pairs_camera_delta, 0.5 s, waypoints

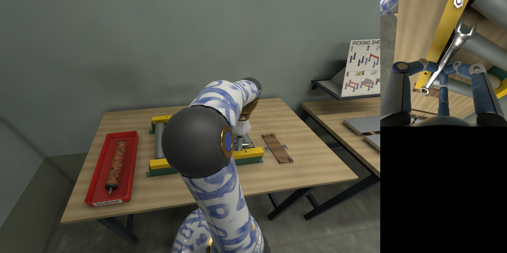R 175 71 636, 0 72 70, -7 -69 72, 8, tips 0 -19 133, 7 5 132, -7 4 132. Base. Camera 620, 0 -72 -70

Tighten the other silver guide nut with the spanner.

position x=-17 y=-78 z=+82 rotation rx=+0.1 ry=-1.5 rz=-1.7 grip=-8 thumb thumb_x=+0 thumb_y=+7 thumb_z=-3 index index_x=-7 index_y=-5 index_z=-5 middle middle_x=+7 middle_y=-4 middle_z=-5 | base forward=+0 left=+0 turn_left=+0.0
